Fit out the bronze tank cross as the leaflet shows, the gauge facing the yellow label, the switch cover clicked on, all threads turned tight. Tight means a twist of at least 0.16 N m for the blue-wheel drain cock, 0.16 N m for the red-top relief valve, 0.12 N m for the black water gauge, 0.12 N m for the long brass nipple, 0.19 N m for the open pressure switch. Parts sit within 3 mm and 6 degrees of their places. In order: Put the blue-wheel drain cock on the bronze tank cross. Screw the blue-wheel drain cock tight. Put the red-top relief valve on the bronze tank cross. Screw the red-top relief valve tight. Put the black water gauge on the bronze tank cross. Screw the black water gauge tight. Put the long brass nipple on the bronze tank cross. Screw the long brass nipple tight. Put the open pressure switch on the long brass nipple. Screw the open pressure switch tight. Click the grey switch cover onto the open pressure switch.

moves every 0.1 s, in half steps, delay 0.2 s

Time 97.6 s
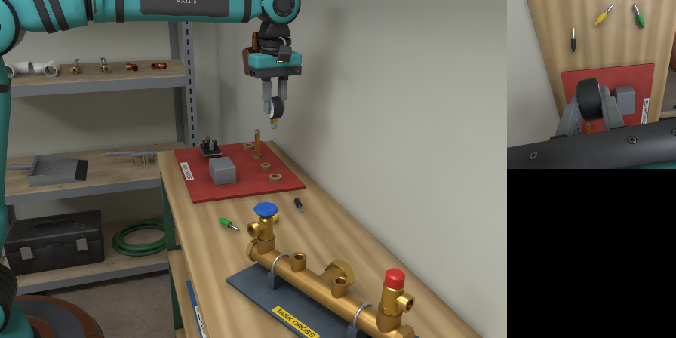C523 R515565490500600501409500458024

R511500321498482499500
R509498322498482499500
R510500323497482501500
R510500323497482501500
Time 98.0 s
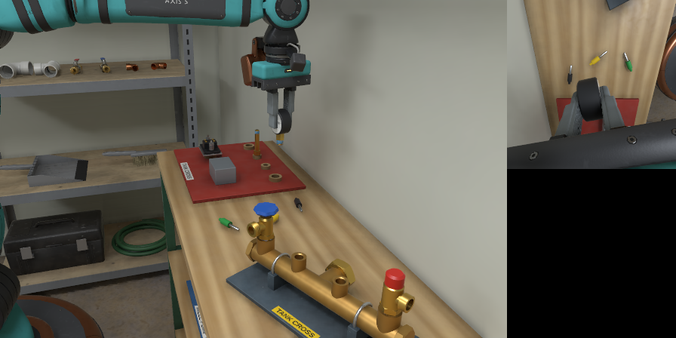C523 R517565462500600501414501450024

R511504323497484501500
R511508323498484499500
R509524328498486499500
R509544336498488499500
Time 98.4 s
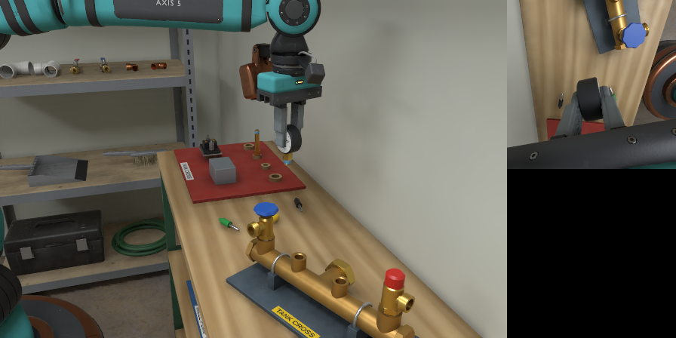C523 R519565434500600501419500441024

R508566361497490500500
R507584394
R503584432497496500500
R500574466
